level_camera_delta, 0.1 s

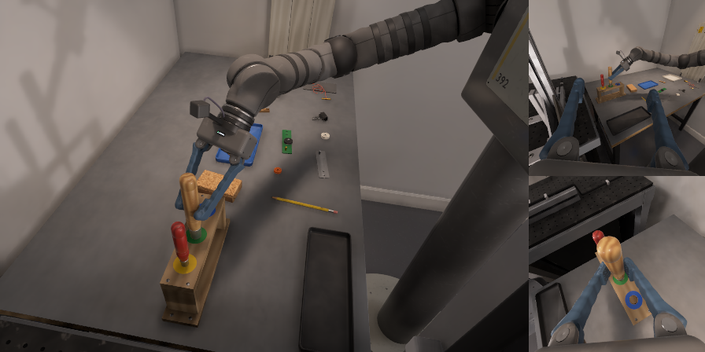R -104 462 397, -40 66 -63, -85 0 53, 27. L 309 287 143, -79 7 60, 61 17 78, 124. Camera 651, 4 69 72, 100 -5 0

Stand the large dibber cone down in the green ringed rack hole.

R500502500500500500491 L500500500
